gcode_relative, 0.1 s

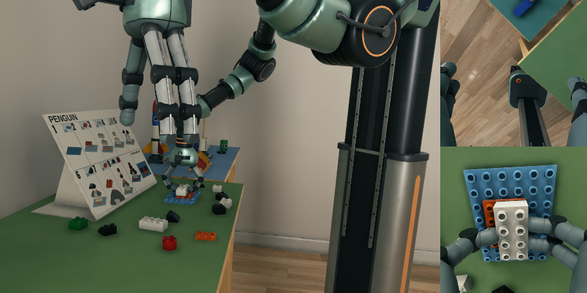R 216 -463 22, 0 0 -100, 78 -62 0, 26, tips 0 -23 129, 12 20 130, -12 20 130. L 593 189 315, 0 0 -100, 0 -100 0, 126, tips 0 75 145, 12 -74 147, -12 -74 147. Base. Camera 739 558 349, -53 -83 -15, -84 53 6

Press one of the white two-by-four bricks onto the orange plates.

T1 G91 G1 X-0.2 Y-0.7 Z0.0 A0.0 B0.0 C0.0 S10.8
